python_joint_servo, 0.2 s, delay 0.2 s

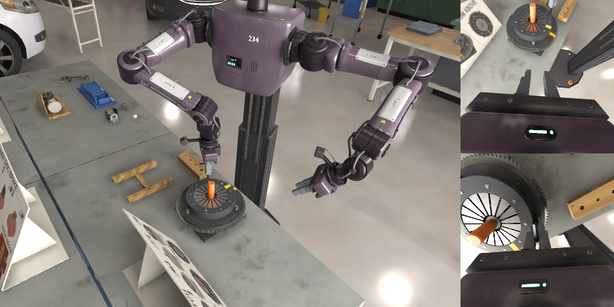R joints 74 19 -109 110 -71 -22 49, 307 -33 133, 0 0 -100, -76 -66 0, 6. L joints 60 92 -81 106 -58 36 16, 359 327 252, 0 -67 -74, -100 0 0, 24. Torso joints 885. Base. Camera 1138 446 951, -72 -34 -61, -46 89 5
right.servo_j([1.300, 0.339, -1.908, 1.926, -1.246, -0.387, 0.851])
right.gripper.move(0.006)
left.servo_j([1.043, 1.598, -1.412, 1.848, -1.017, 0.628, 0.287])
left.gripper.move(0.024)
torso.move(0.885)
base.move(0.000, 0.000, 0.000)

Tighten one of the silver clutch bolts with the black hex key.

right.servo_j([1.318, 0.341, -1.917, 1.939, -1.239, -0.377, 1.520])
right.gripper.move(0.000)
left.servo_j([1.043, 1.598, -1.412, 1.850, -1.016, 0.628, 0.288])
